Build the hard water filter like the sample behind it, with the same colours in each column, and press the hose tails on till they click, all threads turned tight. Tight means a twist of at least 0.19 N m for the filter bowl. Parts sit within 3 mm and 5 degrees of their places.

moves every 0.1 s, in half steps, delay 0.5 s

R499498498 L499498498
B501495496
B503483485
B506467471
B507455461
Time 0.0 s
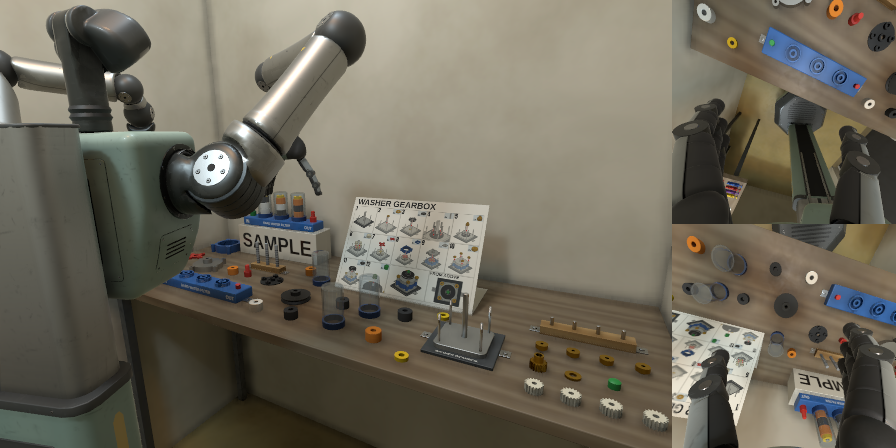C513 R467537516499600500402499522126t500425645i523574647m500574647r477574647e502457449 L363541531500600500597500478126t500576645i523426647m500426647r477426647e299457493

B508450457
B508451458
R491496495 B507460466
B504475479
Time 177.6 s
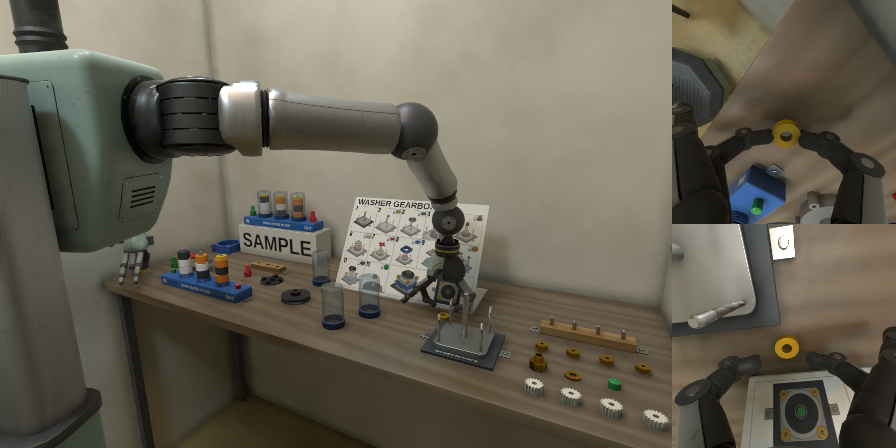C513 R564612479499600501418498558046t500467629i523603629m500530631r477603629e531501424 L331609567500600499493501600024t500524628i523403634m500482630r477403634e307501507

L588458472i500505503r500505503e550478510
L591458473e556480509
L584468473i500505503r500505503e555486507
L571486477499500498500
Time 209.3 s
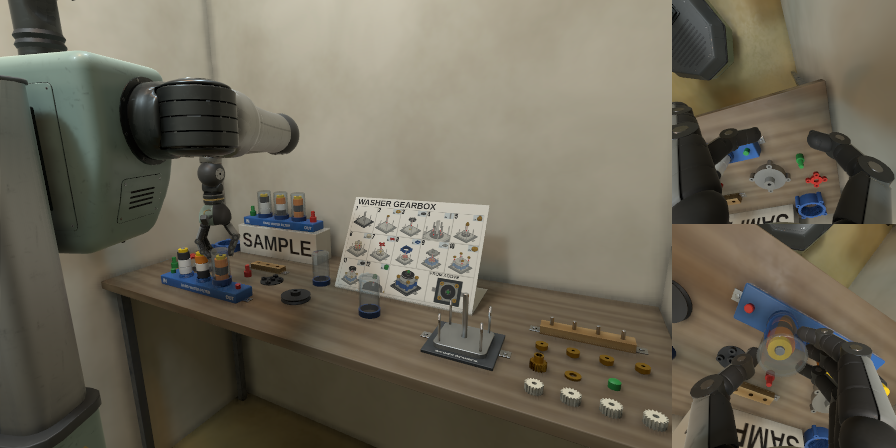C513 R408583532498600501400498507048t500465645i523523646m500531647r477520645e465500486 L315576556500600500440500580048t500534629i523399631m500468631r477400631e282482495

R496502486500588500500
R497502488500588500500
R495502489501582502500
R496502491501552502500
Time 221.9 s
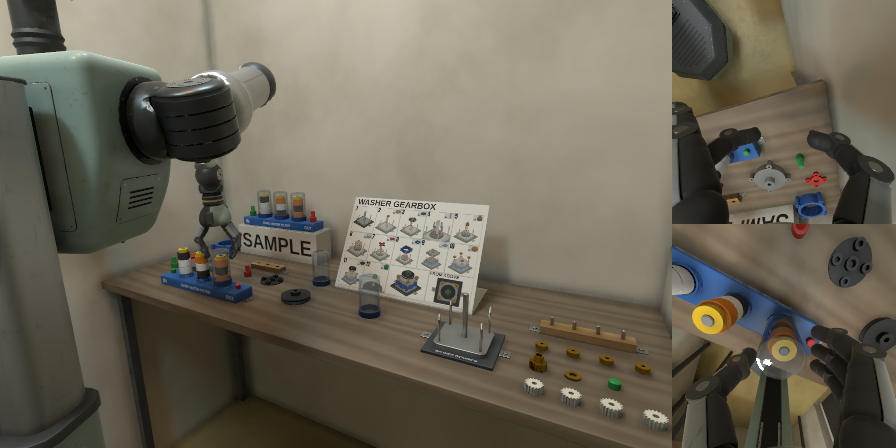C513 R409584531502600500600498510063t500459645i523539647m500539647r477539647e454472485 L315576556500600500440500580048t500534629i523399631m500468631r477400631e282482495

hold
hold
R501498497500502500500t500502500i500498500m500498500r500498500
R501498497500504500500t500505500i500495500m500495500r500495500
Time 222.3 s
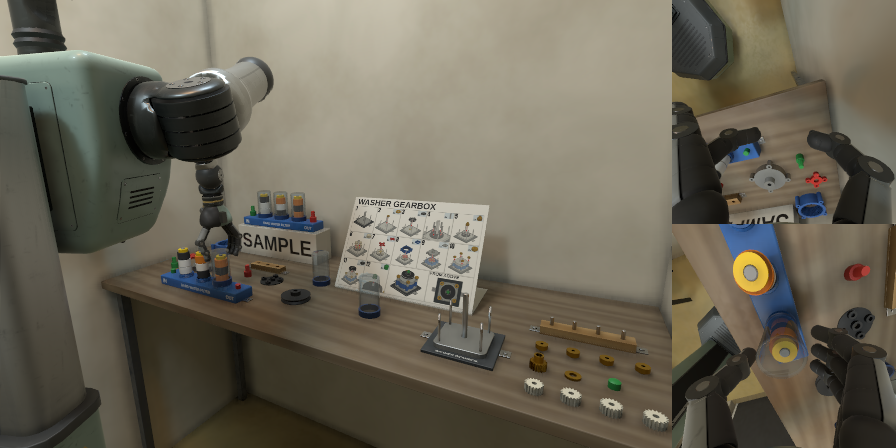C513 R409584531502600502568498573063t500459645i523539647m500539647r477539647e452469485 L315576556500600500440500580048t500534629i523399631m500468631r477400631e282482495

hold
R501498497500504500500t500505500i500495500m500495500r500495500
R501498497500510500500t500501500i500495500m500495500r500495500
R503498497501522502500t500499500i500495500m500495500
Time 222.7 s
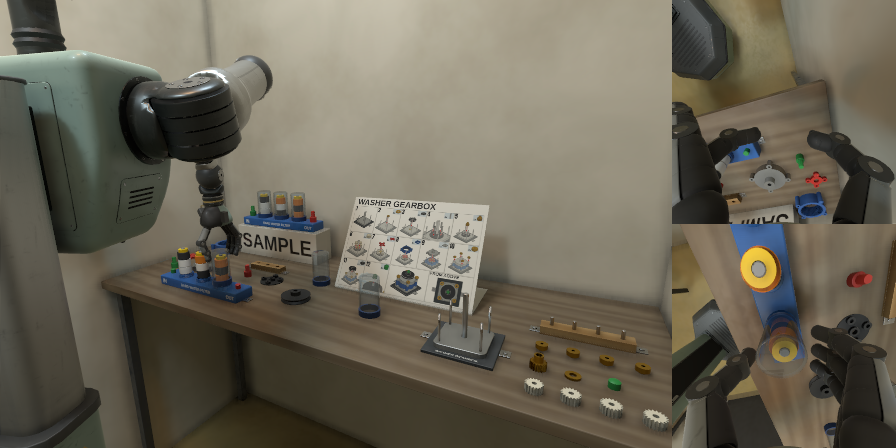C513 R409585531501600501566498575063t500459645i523539647m500539647r477539647e452468485 L315576556500600500440500580048t500534629i523399631m500468631r477400631e282482495

R503498497503552501500t500511498i500495499m500495499r500495499
R505500496502584499500t500528492i500488497m500488497r500488497
R503500497500600500500t500543482i500481494m500480494r500480494
R506498498500602500500t500540483m500478494
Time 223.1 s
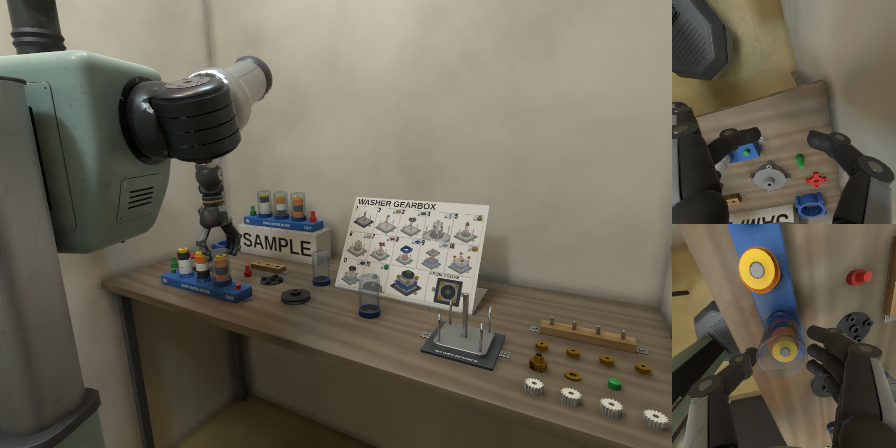C513 R409584531502600501568498573054t500462645i523534647m500534647r477533647e452469485 L315576556500600500440500580048t500534629i523399631m500468631r477400631e282482495

R509498496502604499500t500536485i500483495m500475493r500488497
R511498495502602499500t500530490i500487497m500480496r500493499
R510498494500602500500t500524493i500491498m500484497r500497500
R510498494500602500500t500520495i500493499m500487498r500499500
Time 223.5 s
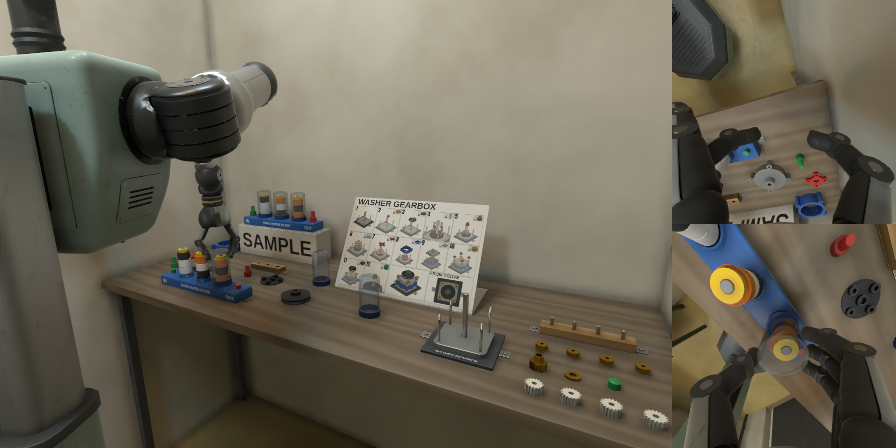C513 R409585530502600501594498535049t500466644i523526646m500533647r477524645e454472485 L315576556500600500440500580048t500534629i523399631m500468631r477400631e282482495

R510500492501602497500t500517496i500495499m500489498r500501500
R509500490501602497500t500515497i500496500r500502501
R509500490500600500500t500515497i500497499e503516501
R508500488500604500500i500498500r500502501e500504500
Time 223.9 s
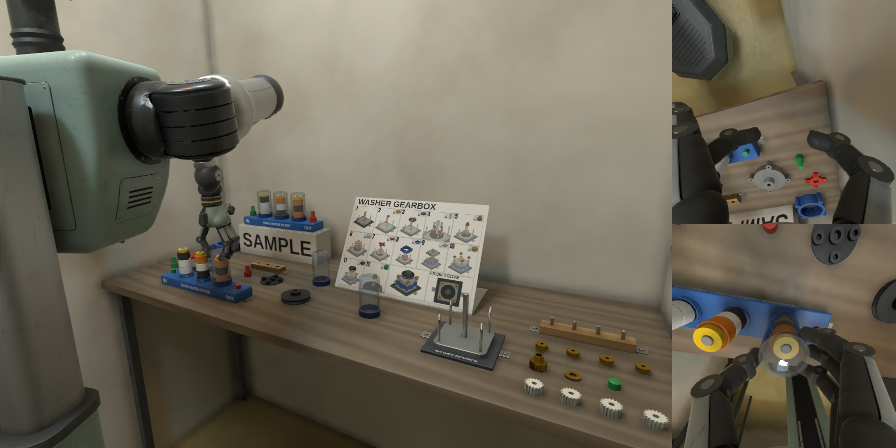C513 R408585530501600499592499460048t500467644i523526645m500533646r477521645e458479486 L314577556500600500440501580048t500534629i523399631m500468631r477400631e282482495

R506500489499602498500m500491499r500501500e500498500
R506500489499602498500i500499500r500499499e503508501
R506500489500602500500t500518496r500498499e498504501
R505500487500604500500i500498499m500491498e498510501
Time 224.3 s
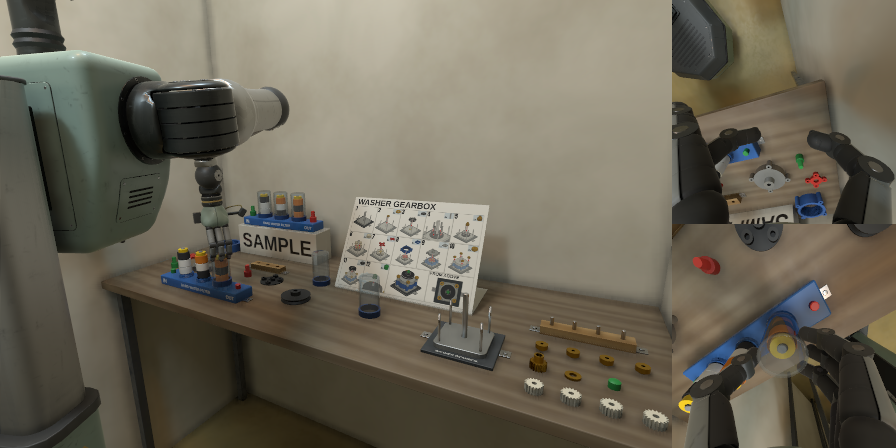C513 R408584530501600499537499407049t500465645i523525646m500532646r477523645e461485487 L314577556500600500440500580048t500534629i523399631m500468631r477400631e282482495

R504500488499602498500e498506501
R504502488500602500500e498508501
R502500488500604500500t500518496m500490498e498504501
R501500487500602500500t500518496e498504501
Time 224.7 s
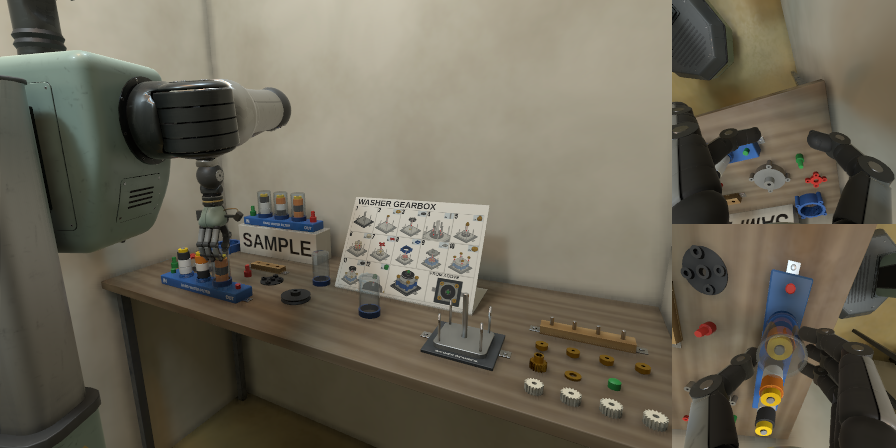C513 R408584531499600499462498407050t500464645i523525646m500531647r477523645e462485487 L314576556500600500440501580048t500534629i523399631m500468631r477400631e282482495

R499500487500602500500e496504502
R500500489498602501500e496508502
R498500490498600501500e490504502
R498500490500600500500t500515497m500488498r500497499e490508502
